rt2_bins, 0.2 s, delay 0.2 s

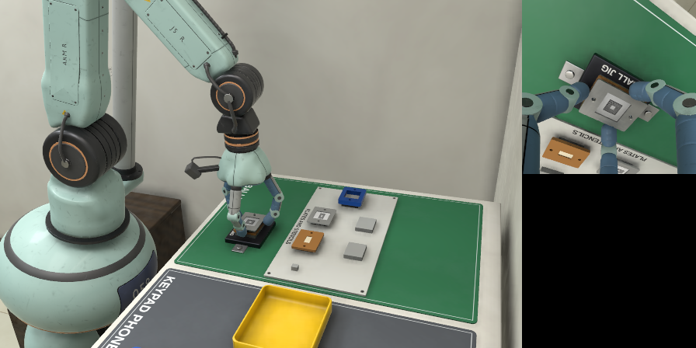R 281 18 32, 1 0 -100, 2 100 0, 49, tips 0 -31 146, 27 16 146, -30 17 147. Camera 622 -768 552, -33 83 -45, 94 34 -5

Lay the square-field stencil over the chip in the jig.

0 128 128 128 128 128 128 170 128 128 128 130 129 128 126 129 129
